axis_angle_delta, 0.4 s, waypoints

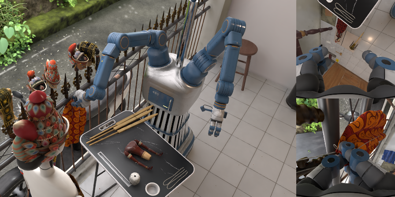R 588 -354 827, 3 -71 -70, 3 70 -71, 0, tips 0 1 112, 23 -4 113, -22 3 117. L 417 420 977, 40 14 -91, -85 -32 -42, 71, tips 0 48 116, 15 -46 118, -15 -46 118. Camera 1500 564 2086, -65 -32 -68, -53 84 11

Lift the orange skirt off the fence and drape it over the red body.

right position: -2.6 -1.1 0.7; rotation: -0.95 -0.13 -0.27 0.4; thumb: 0.0 1.4 -1.2; index: -0.8 -0.8 -0.5; middle: 0.7 -1.5 -1.1
left position: 0.0 0.0 0.0; gripper: 7.2; thumb: 0.0 0.0 0.0; index: 0.0 0.0 0.0; middle: 0.0 0.0 0.0
